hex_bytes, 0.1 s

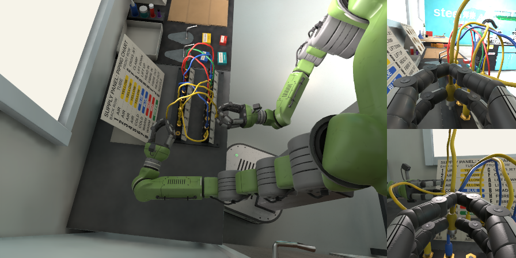R 127 825 410, -99 -11 -1, -1 0 100, 0, tips 19 1 144, 18 9 148, -18 11 145, -18 -11 145. L -82 834 371, 26 -6 96, 96 -2 -26, 0, tips 18 2 146, 18 -7 147, -18 -11 146, -18 10 146. Base. Camera 1776, 3 92 39, 100 -3 0

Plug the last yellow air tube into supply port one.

76A85D86B7A87D77F1FF180080080080080080080080080080080080078F88781378A800824FFF800800800800800800800800800800800800800800800
